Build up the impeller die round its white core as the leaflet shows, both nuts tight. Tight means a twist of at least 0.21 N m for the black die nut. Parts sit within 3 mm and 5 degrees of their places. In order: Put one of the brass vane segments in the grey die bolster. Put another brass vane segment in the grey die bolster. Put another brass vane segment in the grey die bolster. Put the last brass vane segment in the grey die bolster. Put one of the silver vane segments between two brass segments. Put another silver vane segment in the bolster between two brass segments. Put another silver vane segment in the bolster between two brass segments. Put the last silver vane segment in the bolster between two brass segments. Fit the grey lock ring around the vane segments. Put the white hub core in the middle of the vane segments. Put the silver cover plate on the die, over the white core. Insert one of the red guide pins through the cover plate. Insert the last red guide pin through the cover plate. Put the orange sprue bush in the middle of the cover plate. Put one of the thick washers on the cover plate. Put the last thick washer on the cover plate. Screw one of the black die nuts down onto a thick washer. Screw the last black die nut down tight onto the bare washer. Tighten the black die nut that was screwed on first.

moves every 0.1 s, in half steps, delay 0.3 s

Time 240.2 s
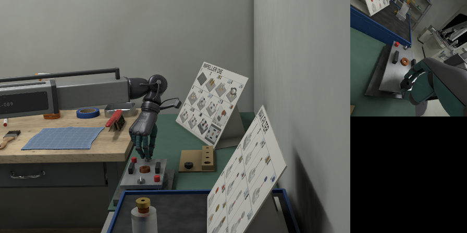C517 R473653643500600500456500410026t514527622i524568622m506567623r492529566l483530558e458603663

R499498501499388499500i500501500
R499498501499384499500t500499500i500499500m500500499
R499500501499384499500t501498500m500501499r500500503l500500502
R499500499499384499500m500501500l500500504
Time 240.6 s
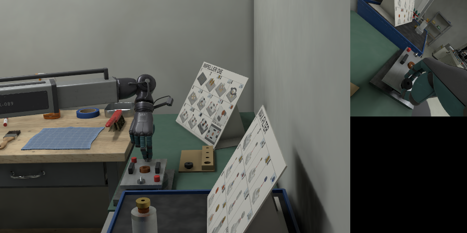C517 R473653644499600500513501401029t514526622i524570623m506570623r492529566l483530558e443602662

R499500499500384497500r500500503
R499498499501384499500i500501500r499502505l500500504
R500498497501386499500r499502505l500500504
R501500496503390497500r500501503l500500504
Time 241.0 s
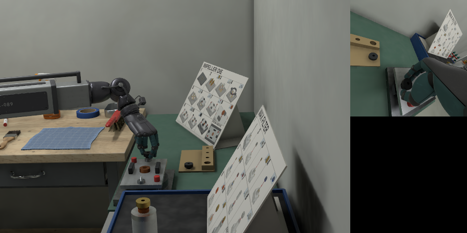C517 R473653644499600500584501446030t514524622i524569623m506571623r492529569l483530561e424602649

R501500496503392497500r500501503
R503498497501390499500i500501500r500501503l500501502
R504498499501388499500l500501503
R504500499503386500500r500500502l500502504
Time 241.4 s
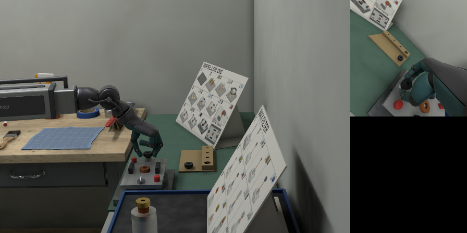C517 R472653643499600499598501517031t515524622i524569623m506571623r492530574l482530565e422602635

R504502499501384501500r500500501l500501504
R504500499501384501500
R503500500501382501500
R503500500500384503500
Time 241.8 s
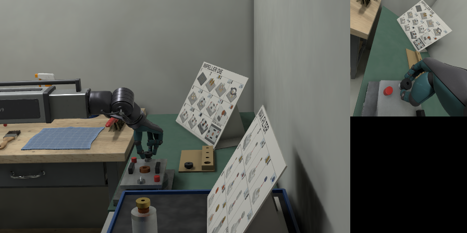C517 R473653643501600499542501591031t515524622i524570623m506571623r492531578l482532569e440602618

R504500501500384503500l500501501
R503500503499386504500
R503500503499424504500
R501498501501470504500
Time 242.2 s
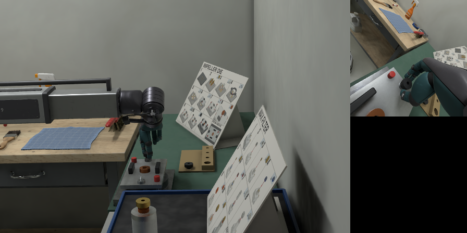C517 R473653643502600500457501590031t515524622i524570623m506571623r492531578l482532570e463602620

R500500500500494503500
hold
R501500501t500501500i500502500m500498499
Rt500504500i500498500m500495499
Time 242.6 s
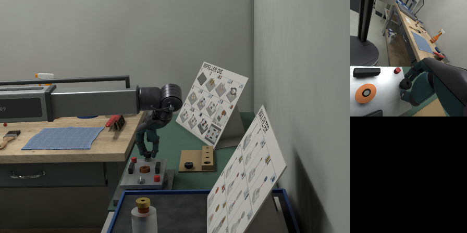C517 R473653643500600500429500571031t515524622i524570623m506571623r492531578l482532570e471602625

R501500501500502500500m500496500
Rt500503500
R500500500500506500500i500498500m500501500
R500502500500542500500t500499500i500498500
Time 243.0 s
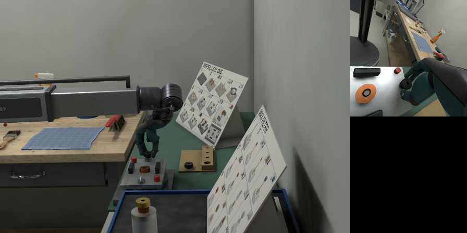C517 R473653643500600500430500571026t515527622i524569623m506568623r492531578l482532570e471602625

R500502500500586500500t501503499i500501500m500498499
R500500500500608500500t502515495i499495499m500491497r500499497l501500498
R500498500501616499500t503525491i498489498m500486496r500499496l501499496
R499498501501616499500t504526489i498487497m499486495r500499496l502499496
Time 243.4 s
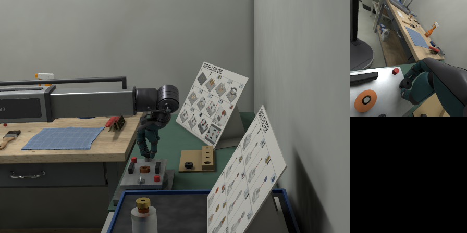C517 R473653643500600499456500590026t515527622i524569623m506568623r492531578l482532570e464602620

R497498503501616499500t503524490i498489497r500499496l502499496
R500500503501616499500t503522492i499491498m499489496r500499496l502500496
R500498503500616497500t503519493i499492498m500491496r500499496l501499496
R499498504500614497500t503517494i499493499m501492497r500499496l501499496
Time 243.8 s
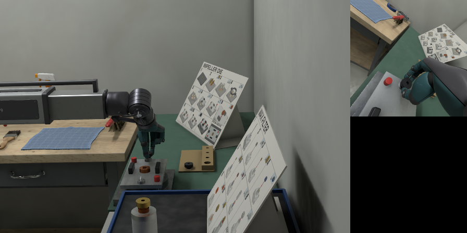C517 R473653643498600500540501592021t514530621i524567622m506565622r492530574l483531565e442602617

R500498506500612497500t502514496i499495499m501493498r500499496l500499496
R500498506500610497500t503512496i499496499m500493498r500499496
R501498507500610497500t503511497m500494498r500499496
R503500506499610499500t503510497i499497499r500500496l500501499
